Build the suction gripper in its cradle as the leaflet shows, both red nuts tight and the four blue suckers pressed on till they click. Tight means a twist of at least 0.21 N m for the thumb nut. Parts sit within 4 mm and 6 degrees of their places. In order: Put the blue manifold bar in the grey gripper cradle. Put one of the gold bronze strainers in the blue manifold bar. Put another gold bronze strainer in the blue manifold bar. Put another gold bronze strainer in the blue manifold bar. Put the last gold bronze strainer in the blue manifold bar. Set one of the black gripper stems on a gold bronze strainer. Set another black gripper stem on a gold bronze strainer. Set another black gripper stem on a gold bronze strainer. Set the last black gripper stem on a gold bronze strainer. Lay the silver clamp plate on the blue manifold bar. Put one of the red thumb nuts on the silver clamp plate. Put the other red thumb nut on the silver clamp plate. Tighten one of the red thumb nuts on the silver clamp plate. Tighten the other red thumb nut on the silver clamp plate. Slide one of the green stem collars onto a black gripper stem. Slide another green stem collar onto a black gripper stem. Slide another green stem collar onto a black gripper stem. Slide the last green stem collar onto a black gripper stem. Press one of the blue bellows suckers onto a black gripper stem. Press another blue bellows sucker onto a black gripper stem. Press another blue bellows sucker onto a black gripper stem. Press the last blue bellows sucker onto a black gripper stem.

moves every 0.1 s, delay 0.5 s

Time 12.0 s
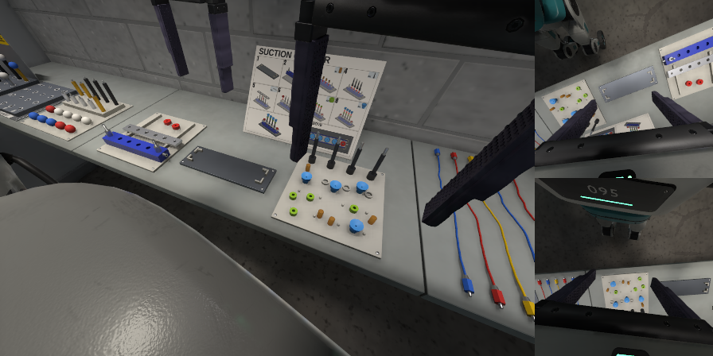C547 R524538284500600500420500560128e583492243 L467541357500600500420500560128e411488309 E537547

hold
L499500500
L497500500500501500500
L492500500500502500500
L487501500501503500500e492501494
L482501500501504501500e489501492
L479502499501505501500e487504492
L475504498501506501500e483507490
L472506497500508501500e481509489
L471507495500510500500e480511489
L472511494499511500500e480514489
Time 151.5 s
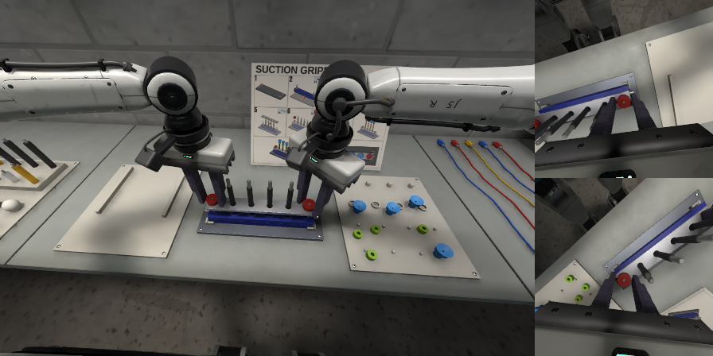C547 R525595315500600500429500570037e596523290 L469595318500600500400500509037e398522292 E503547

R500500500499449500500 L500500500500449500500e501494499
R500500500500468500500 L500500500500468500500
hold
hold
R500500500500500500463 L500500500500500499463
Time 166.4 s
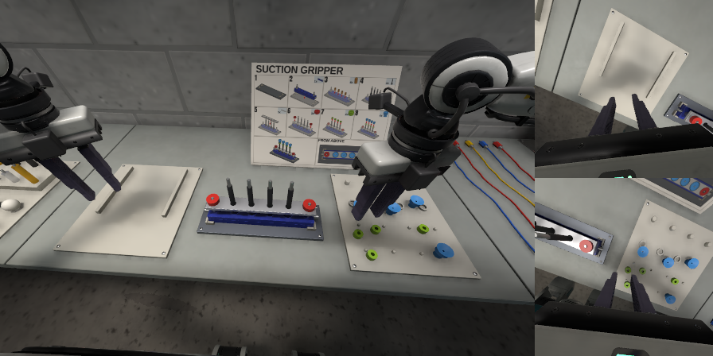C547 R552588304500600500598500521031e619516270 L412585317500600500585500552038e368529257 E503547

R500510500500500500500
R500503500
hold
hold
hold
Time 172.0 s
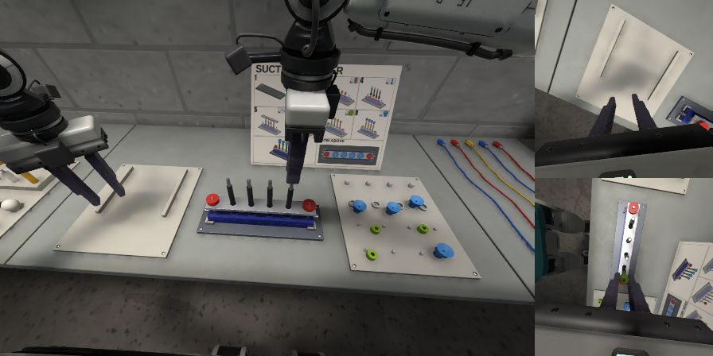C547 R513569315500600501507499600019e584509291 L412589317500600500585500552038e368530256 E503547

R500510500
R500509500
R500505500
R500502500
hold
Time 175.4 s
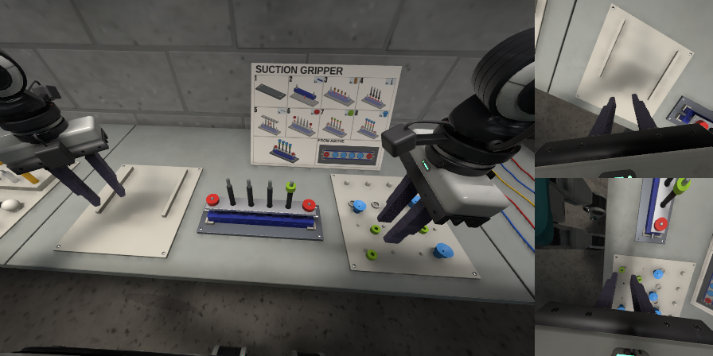C547 R557585293500600500511500599030e626523262 L412589317500600500585500552038e368531256 E503547

R500500500
hold
hold
R500508500
R500517500
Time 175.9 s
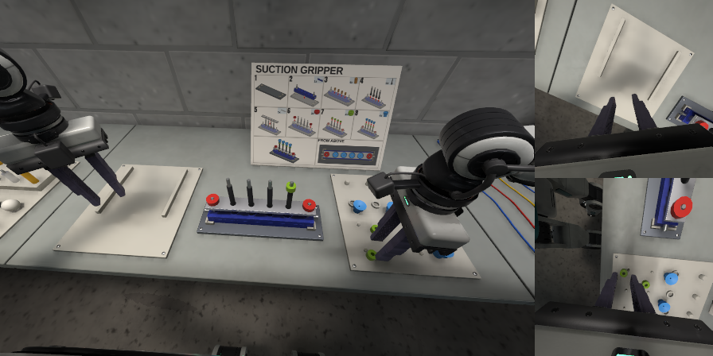C547 R559600292501600500511500599030e627528261 L412589317500600500585500552038e368530256 E503547

R500523500
R500522500
R500513500
R500504500
hold
R500500500500500501470
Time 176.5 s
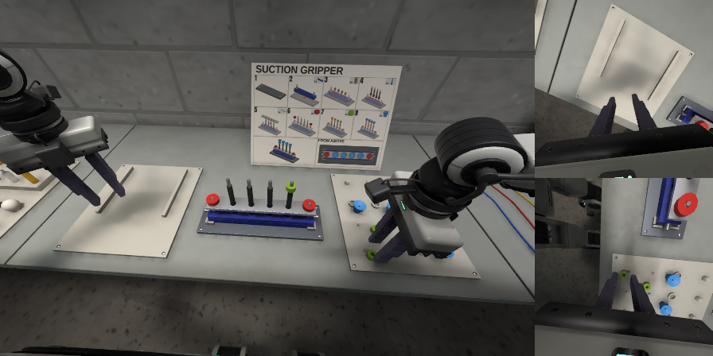C547 R559603292501600500511500599030e627530261 L412589317500600500585500552038e368530256 E503547

hold
R500500500500500500500
hold
hold
hold
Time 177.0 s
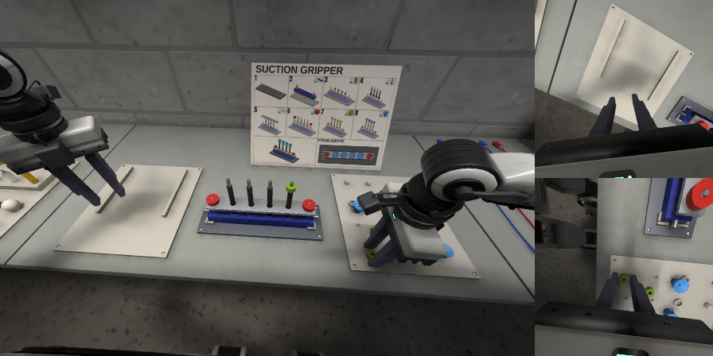C547 R559610292501600500511500599030e627533262 L412589317500600500585500552038e368530256 E503547

hold
hold
R499486495
R499470495
R499456499
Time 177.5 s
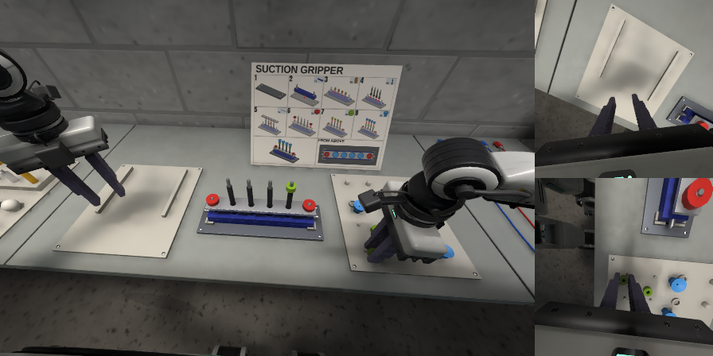C547 R559609293500600501512499599020e627533261 L412589317500600500585500552038e368530256 E503547

R496450502e496476502
R487449506
R477451510499499500500
R468458514
R461465516500499500500
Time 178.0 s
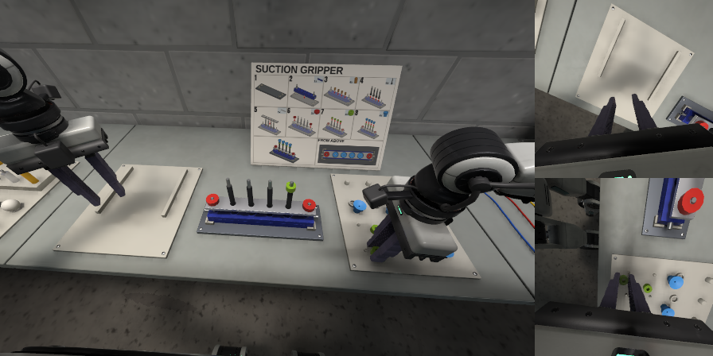C547 R559603292500600501511499599020e627530261 L412589317500600500585500552038e368530256 E503547

R456471518
R453475520501499500500e458478529
R452480521500498500500e454479526
R451485521e453486524
R449491521501499501500
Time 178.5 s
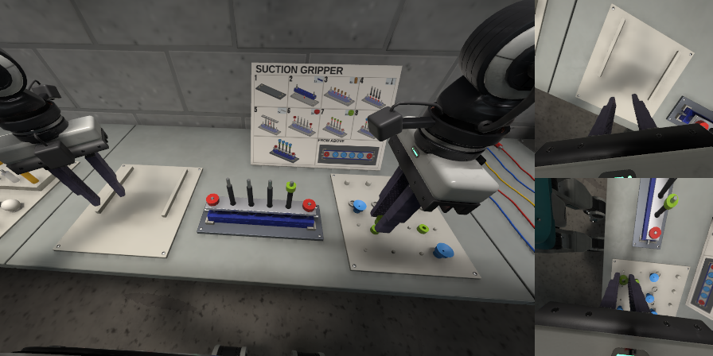C547 R550577296500600500511500599020e619517269 L412589317500600500585500552038e368530256 E503547

R449497521
R455503520501499501500
R463508517
R477514511
R489516505
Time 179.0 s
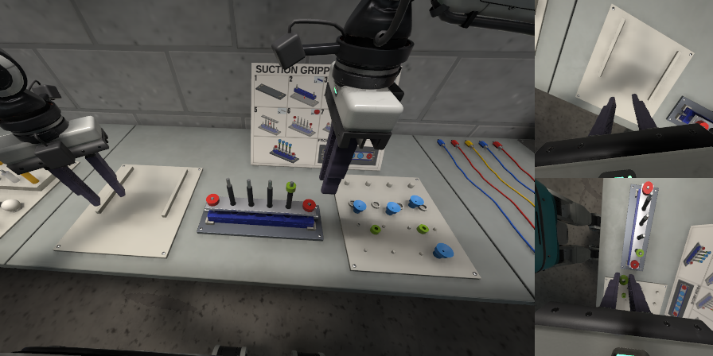C547 R524564307501600499508501600020e595507285 L412589317500600500585500552038e368530256 E503547

R497511502
hold
hold
hold
hold
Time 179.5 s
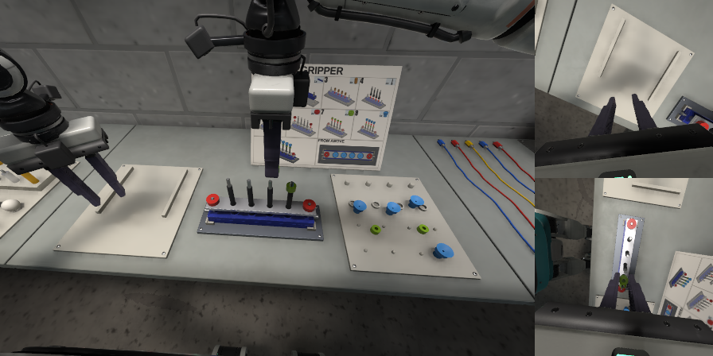C547 R503566316501600499507501600020e573507293 L412589317500600500585500552038e368530256 E503547

R500506500
R500511500
R500513501
R500512501
R500511500
R500511500
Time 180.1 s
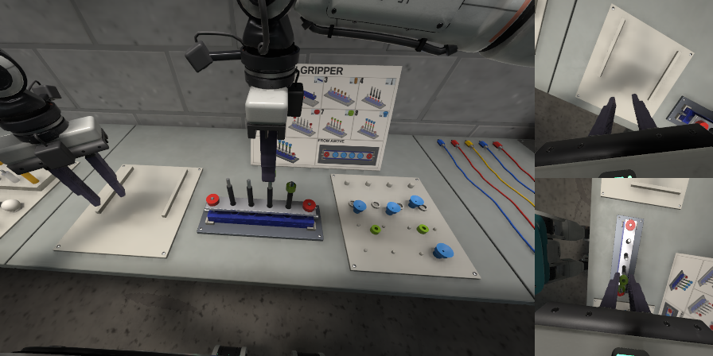C547 R502569316500600500507500600020e573509293 L412589317500600500585500552038e368530256 E503547

R500510500
R500509500
R500506500
hold
hold
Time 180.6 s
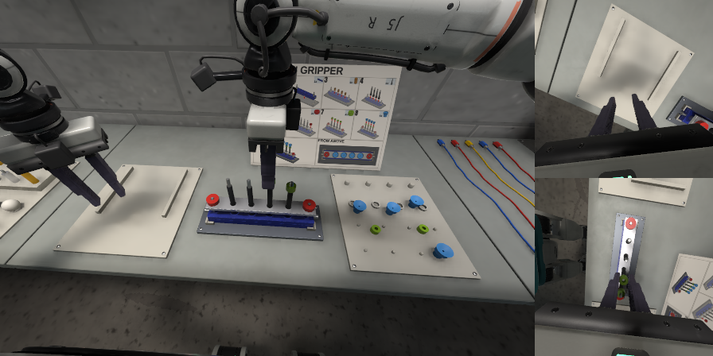C547 R501575316500600500507500600020e573512294 L412589317500600500585500552038e368530256 E503547

R500501500500499500513
hold
R500501500500500500500
hold
hold
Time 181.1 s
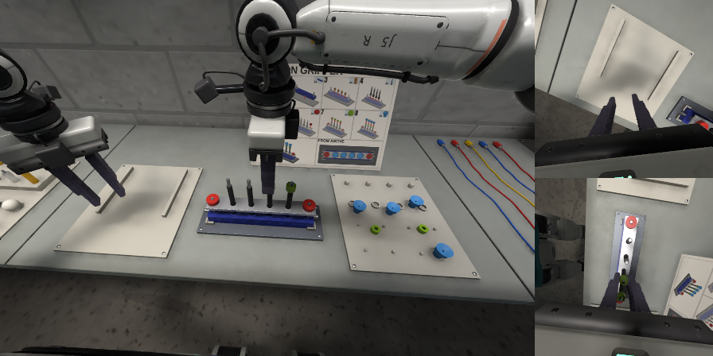C547 R501578316500600500507500600020e573513295 L412589317500600500585500552038e368531256 E503547

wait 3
R500490500
R501481500
R505478499
R513480498
R528483497e524490491
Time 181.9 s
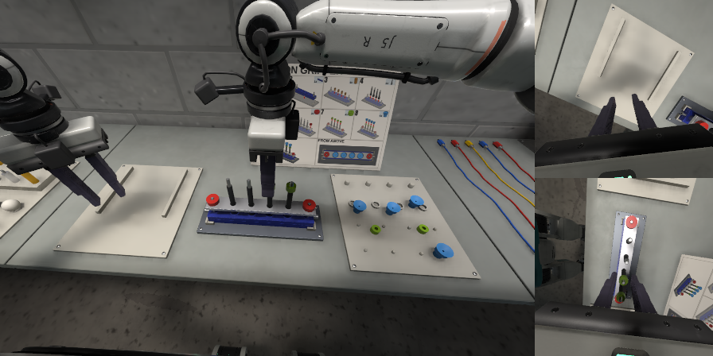C547 R501579316500600500507500600033e574513295 L412589317500600500585500552038e368530256 E503547

R541486495
R550491493
R553496493
R553501493
R552506493
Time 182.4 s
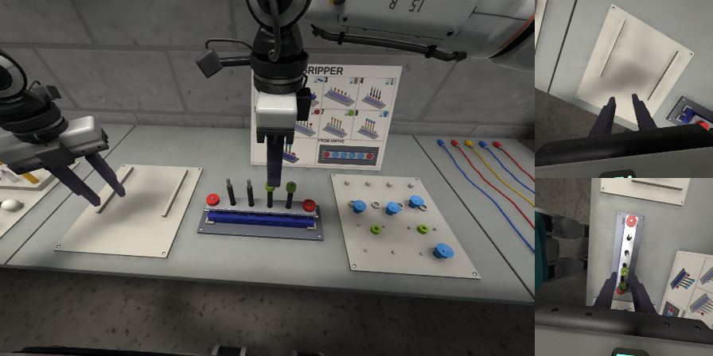C547 R506569316500600500507500600033e576510293 L412589317500600500585500552038e368531256 E503547

R552511493
R551516494e538513472
R549521494
R546525494
R539533494
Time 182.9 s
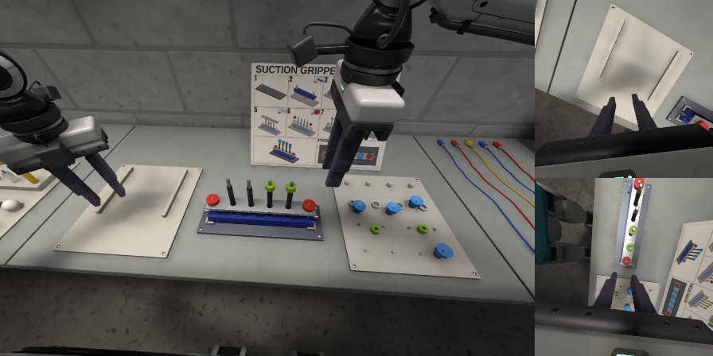C547 R533567312499600501507499600033e600510284 L412589317500600500585500552038e368531256 E503547

R531540496
R519543498
R508541499
R502532500e501508500
R500521500
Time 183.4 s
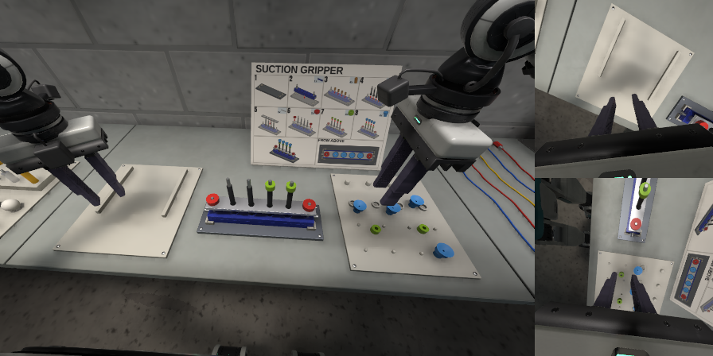C547 R560577309499600501507500600033e621519268 L412589317500600500585500552038e368530256 E503547

R500510500
hold
hold
hold
hold
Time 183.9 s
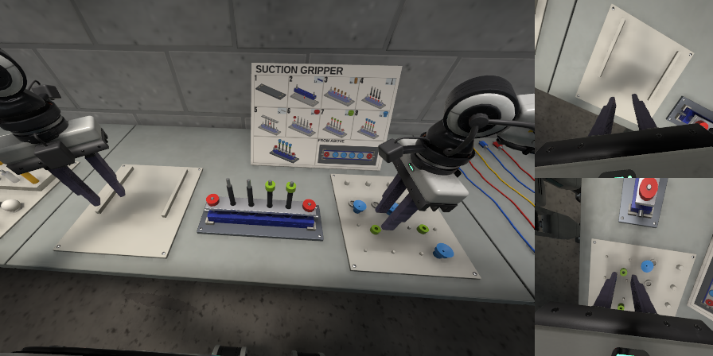C547 R567598308500600500506500600033e627528262 L412589317500600500585500552038e368531256 E503547

R499508500
R499518500
R500523500
R500522500
R500514500
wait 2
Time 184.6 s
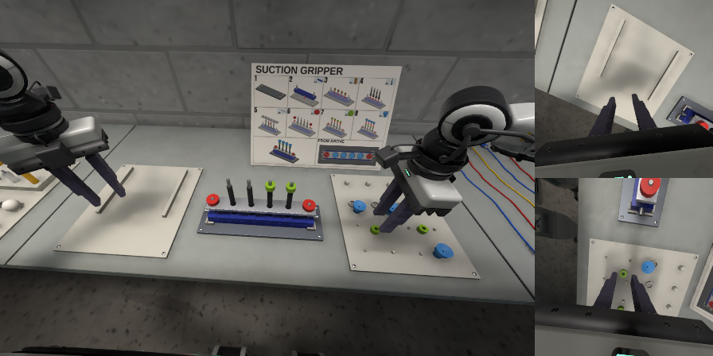C547 R567601308500600500507500600033e627530262 L412589317500600500585500552038e368531256 E503547

R500499500500500500467
hold
R500500500
hold
hold
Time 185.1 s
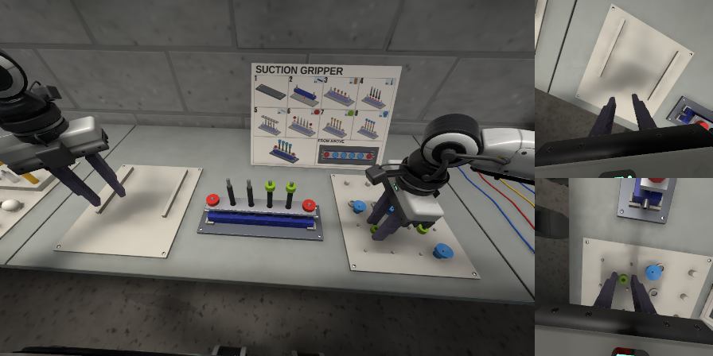C547 R567610308500600500507500600033e626533263 L412589317500600500585500552038e368531256 E503547

hold
R500490500
R500477500
R500463500
R498454500
R490452501e493480507
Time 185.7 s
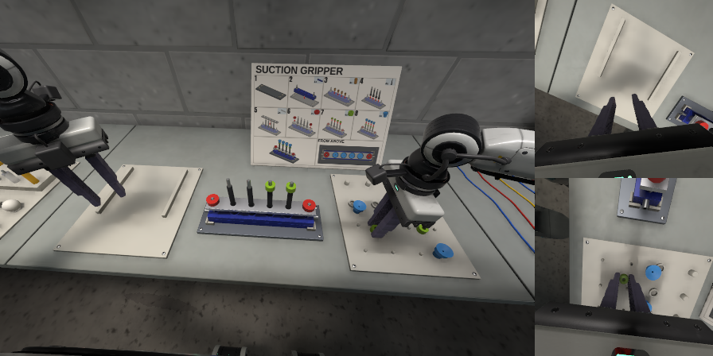C547 R567610308500600500507500600020e626533263 L412589317500600500585500552038e368531256 E503547

R480455502e486477515
R468461504e479477523
R460468505
R455474506
R452479506
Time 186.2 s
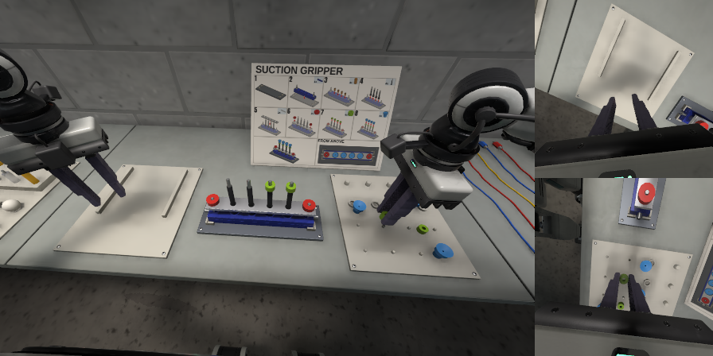C547 R566592308500600501507499600020e627528262 L412589317500600500585500552038e368531256 E503547

R450481506
R450483506
R450484506e458484520
R450486506e456484517
R449487507
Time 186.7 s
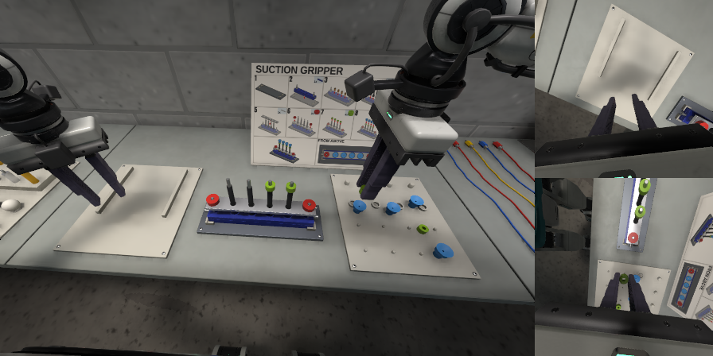C547 R546573310500600500507500600020e614516275 L412589317500600500585500552038e368530256 E503547

R449489506
R449492506
R451497506
R461505506
R473513505
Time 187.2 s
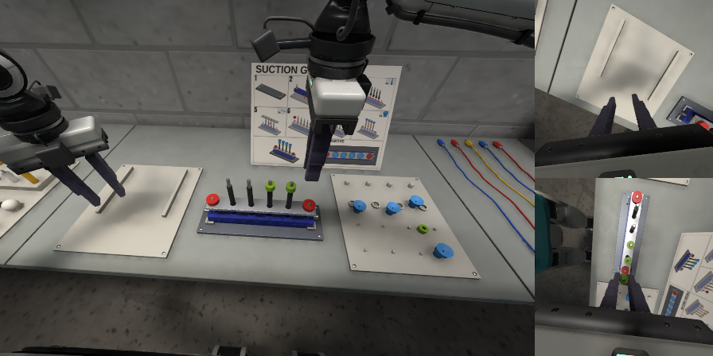C547 R518564314501600499507500600020e590508288 L412589317500600500585500552038e368531256 E503547

R486517503
R495516501
R499510500
hold
hold
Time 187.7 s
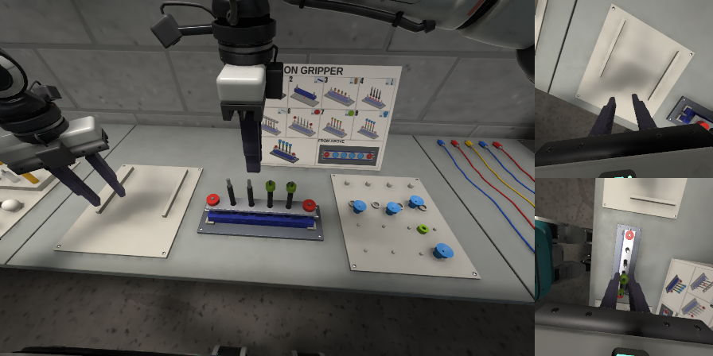C547 R494563316501600500507500600020e565506293 L412589317500600500585500552038e368531256 E503547

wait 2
R500505500
R500511500
R500513500
R500512500
R500512500
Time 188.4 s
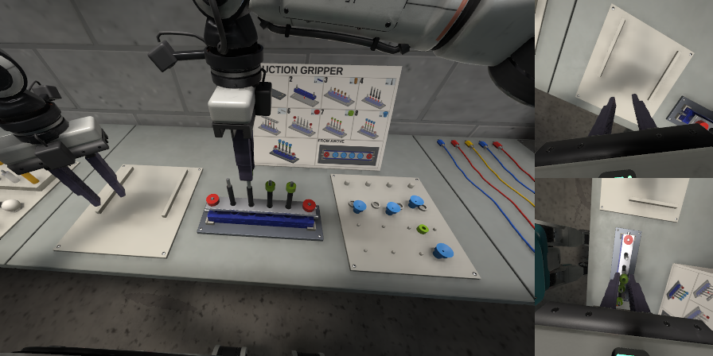C547 R491569317500600500507500600020e562508294 L412589317500600500585500552038e368531256 E503547

R500511500
R500510500
R500509500
R500506500
hold
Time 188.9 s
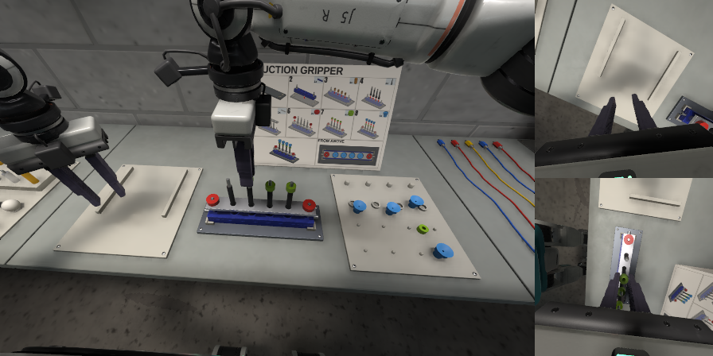C547 R491574317500600500507500600020e563511295 L412589317500600500585500552038e368531256 E503547

hold
R500502500500500500514
hold
hold
hold
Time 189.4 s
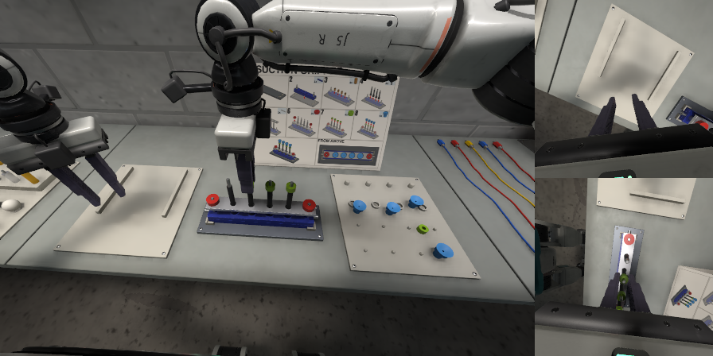C547 R491578317500600500507500600020e563513296 L412589317500600500585500552038e368531256 E503547

hold
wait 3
R500489500
R501478500
R506474500
R514476499
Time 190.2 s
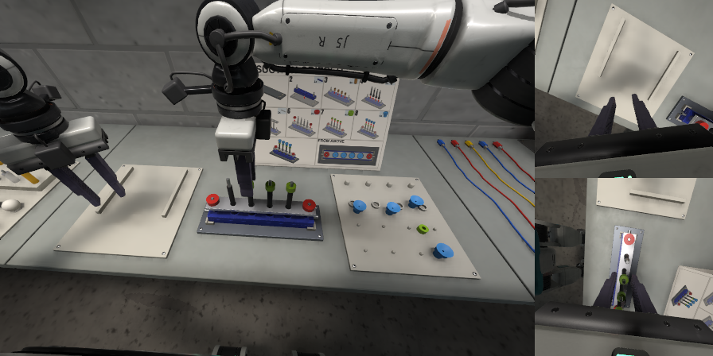C547 R491579317500600500507500600034e563513296 L412589317500600500585500552038e368531256 E503547

R530481498
R544486496e540492491
R552491495e547495488
R554496495
R554500495
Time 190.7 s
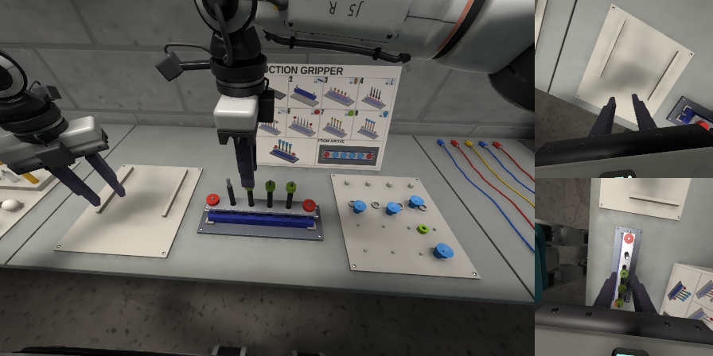C547 R493570317500600500507500600034e564510295 L412589317500600500585500552038e368531256 E503547

R554503496
R555505496
R555507495
R554509495
R553511496e536511472
